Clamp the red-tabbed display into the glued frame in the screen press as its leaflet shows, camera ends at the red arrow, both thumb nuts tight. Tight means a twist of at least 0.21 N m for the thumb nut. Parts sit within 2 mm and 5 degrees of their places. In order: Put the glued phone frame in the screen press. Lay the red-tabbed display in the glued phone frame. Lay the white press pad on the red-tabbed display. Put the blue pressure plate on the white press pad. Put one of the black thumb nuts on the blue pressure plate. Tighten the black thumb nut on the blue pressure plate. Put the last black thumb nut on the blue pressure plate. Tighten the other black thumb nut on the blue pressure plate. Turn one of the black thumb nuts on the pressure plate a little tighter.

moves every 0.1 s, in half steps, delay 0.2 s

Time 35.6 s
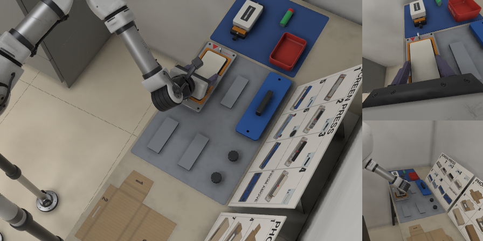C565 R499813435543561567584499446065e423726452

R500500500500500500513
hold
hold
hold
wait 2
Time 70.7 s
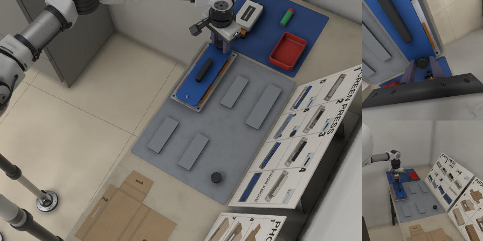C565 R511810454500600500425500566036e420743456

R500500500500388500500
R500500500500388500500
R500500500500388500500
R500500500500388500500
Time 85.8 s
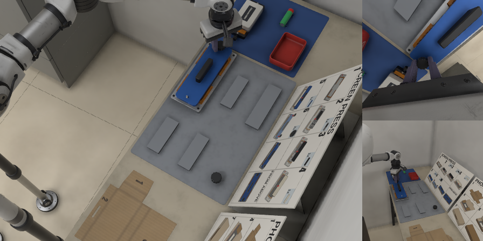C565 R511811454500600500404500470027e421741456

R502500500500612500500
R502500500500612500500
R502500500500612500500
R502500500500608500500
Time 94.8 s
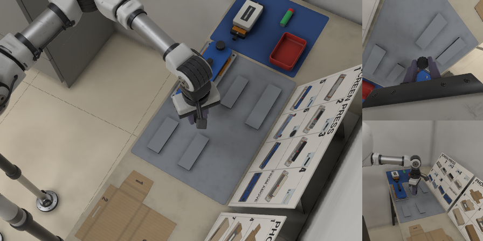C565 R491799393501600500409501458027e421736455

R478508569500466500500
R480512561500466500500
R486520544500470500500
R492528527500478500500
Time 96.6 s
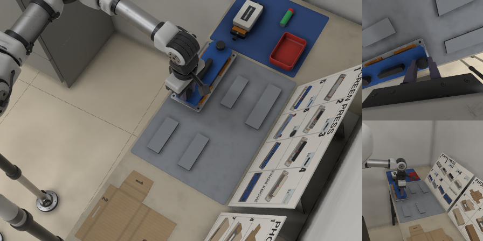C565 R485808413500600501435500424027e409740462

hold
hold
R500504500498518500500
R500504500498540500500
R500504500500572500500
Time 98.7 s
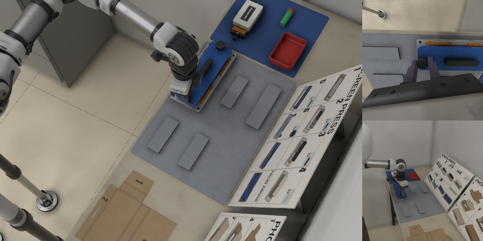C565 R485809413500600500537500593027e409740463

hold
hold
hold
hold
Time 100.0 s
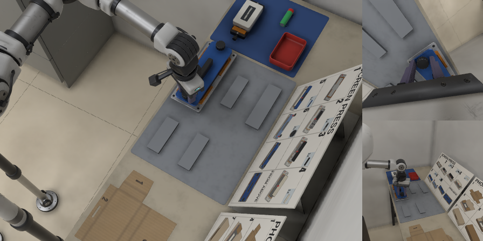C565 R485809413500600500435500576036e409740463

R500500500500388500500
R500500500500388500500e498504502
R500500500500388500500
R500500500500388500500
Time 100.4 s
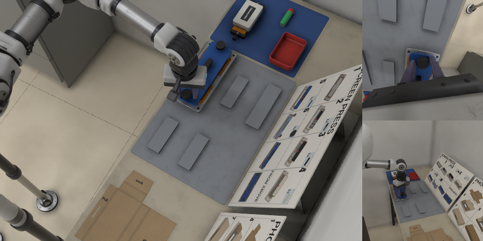C565 R485809413500600500400500503036e409740462

R500500500500388500500
R500500500500388500500e498504502
R500500500500388500500
R500500500500388500500
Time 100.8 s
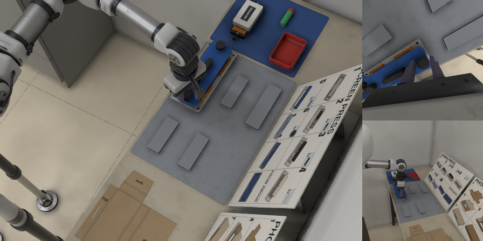C565 R485809413500600500439500421036e409740462

R500500500500388500500
R500500500500388500500e500504502
R500500500500388500500
R500500500500388500500
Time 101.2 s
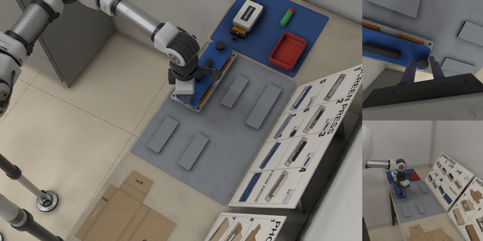C565 R485809413500600500507500400036e409740462

R500502500500388500500
R500498500502388500500
R500500500502388500500
R500500500500388500500e502506498
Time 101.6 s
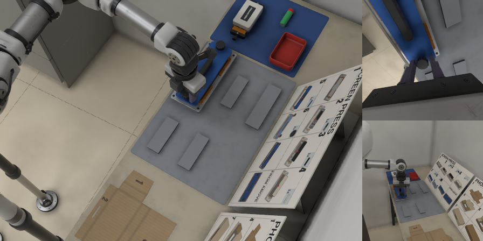C565 R485809413500600500579500438036e409740463

R500500500500388500500
R500500500500394500500
R500498500500408500485
R500500500500444500500
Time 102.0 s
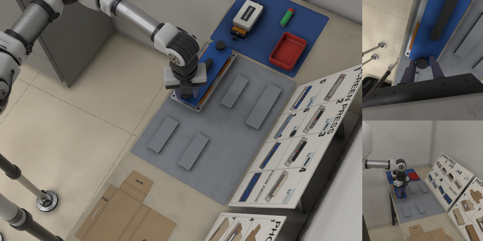C565 R485809413500600500599500517036e409741463

R500500500500488500500
R500500500500538500500
R500500500500578500500
R500500500500600500500
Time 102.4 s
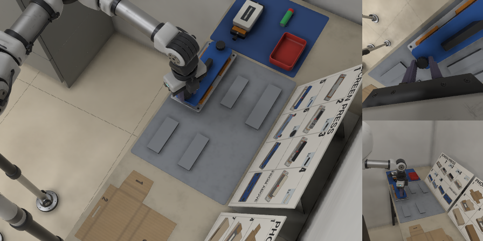C565 R485809413500600500583500555027e409740463

R500500500500610500500
R502500500500612500490
R502500500500612500500e500504500
R502500500500612500500
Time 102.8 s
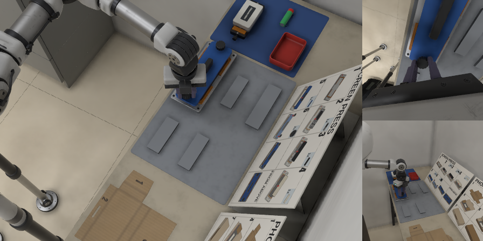C565 R485809413500600500600500491027e409740463

R502500500500612500500
R502500500500612500500
R502500500500612500500
R502500500500612500500
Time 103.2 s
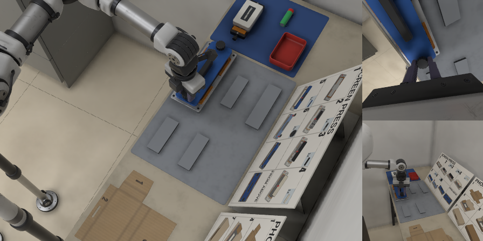C565 R485809413500600500560500420027e409740463

R502500500500612500500
R502500500500612500500
R502500498500612500500
R502500498498612500500
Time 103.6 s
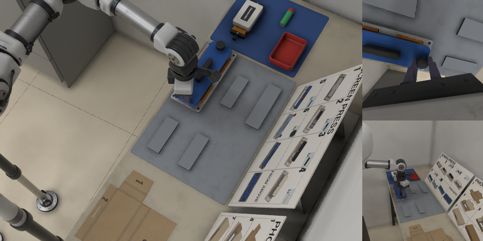C565 R485809413500600500482500402027e409740463

R502500498498612500500
R502500498500614500500
R502500498500614500500
R502500498500612500500
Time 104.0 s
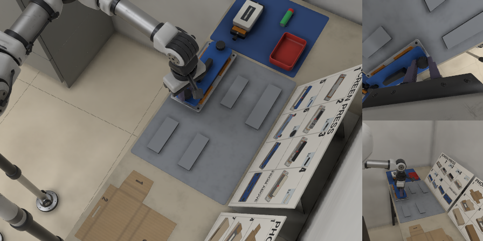C565 R485809414500600500415500447027e409740463

R500500498500612500500
R500500498500612500500e500506500
R500500498500612500500
R500500498500612500500
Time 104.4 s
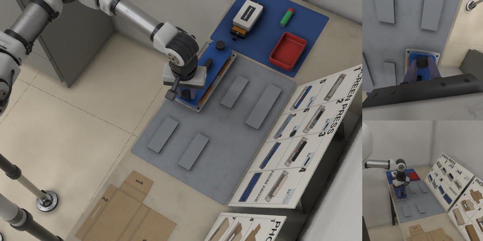C565 R485809414501600500407500538027e409740463

R500500498500612500500
R500500498500612500500
R500500500500612500500
R500500500500606500500
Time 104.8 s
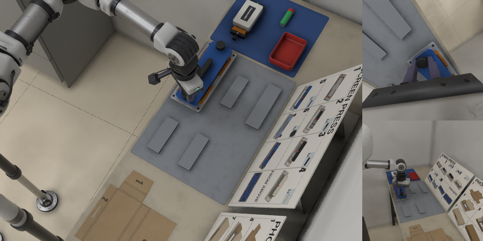C565 R485809413501600500456500590027e409740463

R500500500500594500515
R500500500500558500509
hold
hold
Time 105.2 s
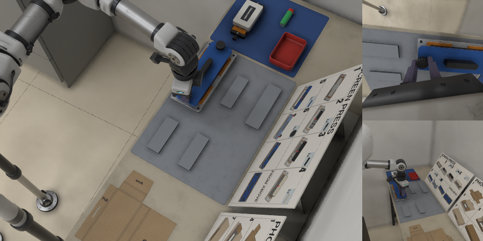C565 R485809413500600500531500595027e409740463

hold
hold
hold
hold
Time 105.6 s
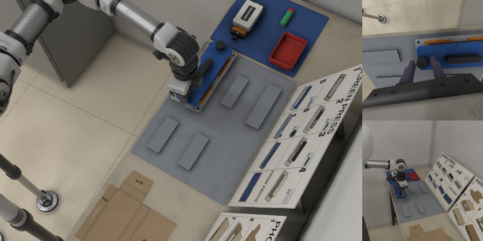C565 R485809413500600500539500592036e409740463

R500500500500460500500
R500500500500418500500
R500500500500398500500e500502500
R500500500500392500500
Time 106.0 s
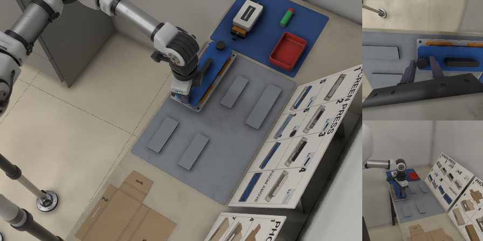C565 R485809413500600500511500599036e409740463

R500502500500388500500
R500500500500388500500
R500500500500388500500e498506502
R500500500500388500500
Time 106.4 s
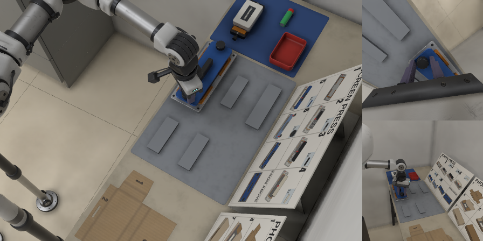C565 R485809413501600500443500582036e409740463

R500500500500388502500
R500500500500388500500
R500500500500388500500
R500500500500388500500e500506502
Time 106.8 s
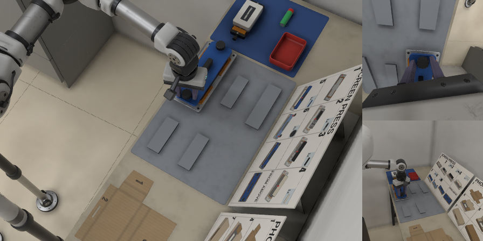C565 R485809413500600500401500514036e409740463

R500500500500388500500
R500502500500388500500
R500502500500388500500
R500498500500388500500
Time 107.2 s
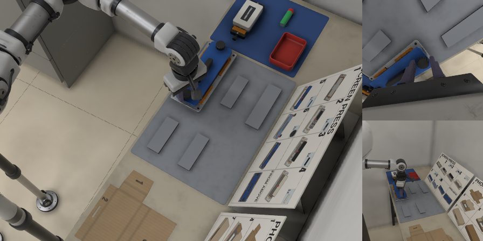C565 R485809413500600500423500436036e409741463

R500498500500388500500
R500500500500388500500
R500502500500388500500
R500500500500388500500e502506498
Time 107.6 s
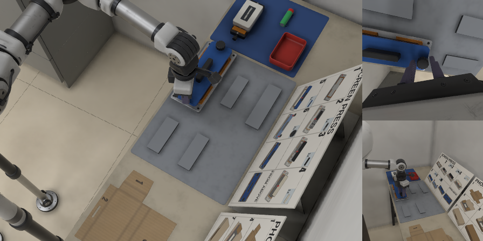C565 R485809413500600500496500400036e409740463

R500500500500388500500
R500500500500388500500
R500500500502388500500
R500500500502388500500
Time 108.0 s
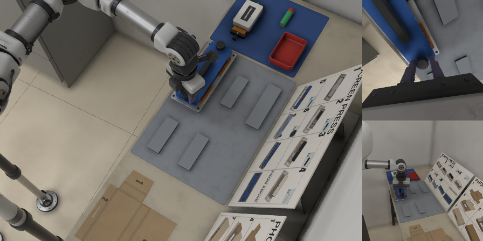C565 R485809413500600500571499430036e409741463

R500500500500388500500
R500500500500388500500e498508502
R500500500500394500500
R500500500500406500485
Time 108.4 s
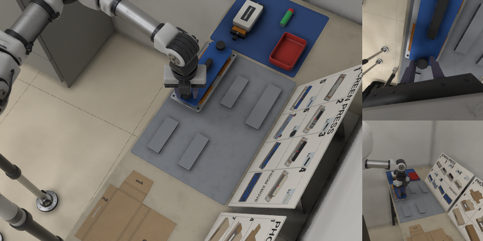C565 R485809413500600500600500506036e409740463

R500498500500442500500
R500500500500488500500
R500500500500538500500
R500500500500578500500
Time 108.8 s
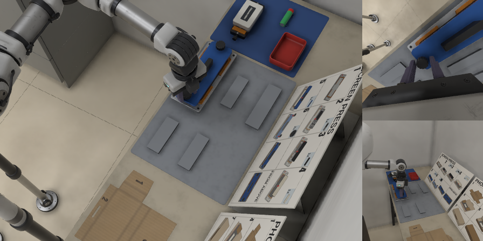C565 R485809413500600500582499557036e409741463

R500500500500600500500
R500500500500608500500
R502500500500612500500
R502500500500612500490
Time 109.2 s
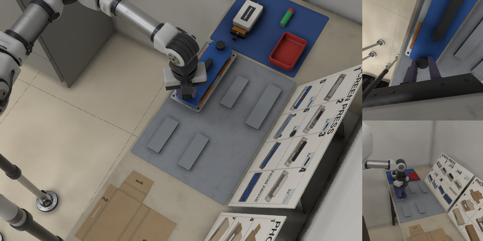C565 R485809413500600500600500502027e409741463

R502500500500612500500
R502502500500612500500
R502502500500612500500
R502502500500612500500
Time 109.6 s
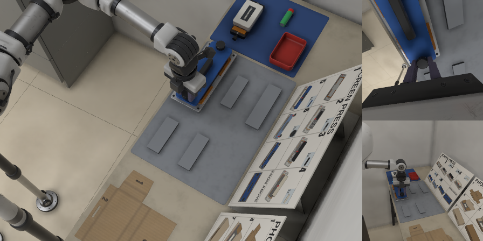C565 R485809413500600500561500421027e409740463

R502502500500612500500
R502502500500612500500
R502502500500612500500e500508500
R502502500500614500500
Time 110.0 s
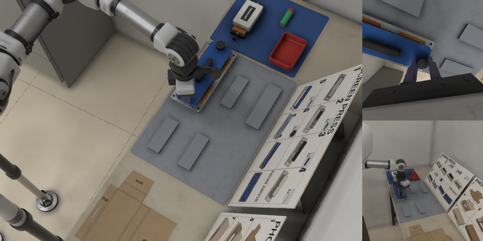C565 R485809413500600500493500400027e409740463

R502502498500614500500
R502502498500612500500
R502502498500612500500
R502502498500612500500
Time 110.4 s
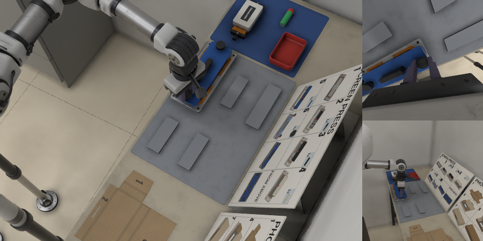C565 R485809414500600500415500447027e409741463

R502502498500612500500
R500502498500612500500
R500502498500612500500
R500502498500612500500
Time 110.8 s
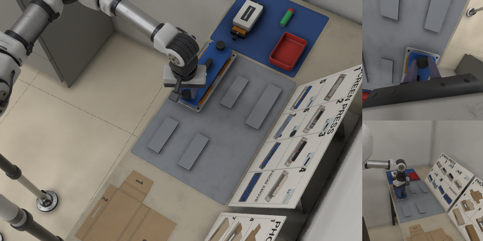C565 R485809414500600500402500517027e409740463

R500502498500612500500
R500502498500612500500
R500502498500614500500
R500502500500612500500
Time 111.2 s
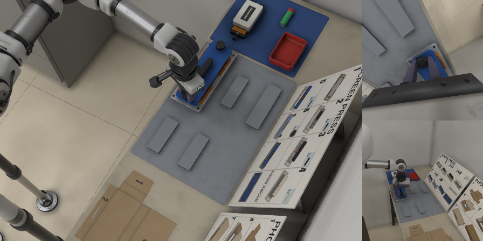C565 R485810413501600500455500590027e409740463

R500502500500606500500
R500502500500594500515
R500502500500556500509
R500502500500520500500
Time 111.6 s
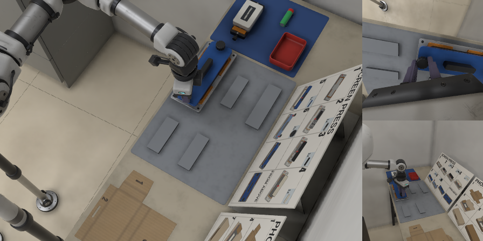C565 R485810413501600500524500597027e409740463

hold
hold
hold
hold
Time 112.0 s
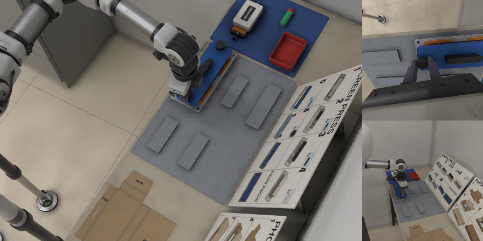C565 R485810413501600500540500592027e409740463

hold
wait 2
R500500500500460500500
R500498500500418500500
R500498500500398500500e498504502
